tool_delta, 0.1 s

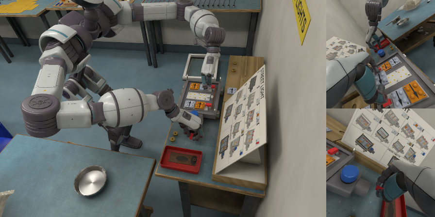R 29 892 686, 0 100 0, 94 0 -35, 8, tips 22 43 153, 34 72 155, 9 72 154. L 138 835 974, 0 100 -1, 25 1 97, 26, tips 24 -26 134, 25 -90 136, 9 -55 79. Base. Camera 1769, -8 71 70, 99 12 0

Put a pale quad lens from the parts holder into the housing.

R500500500500500500492t504525490i497484494m499489495 L520481527500501501485t500492498i501508498m500500500 B500500500
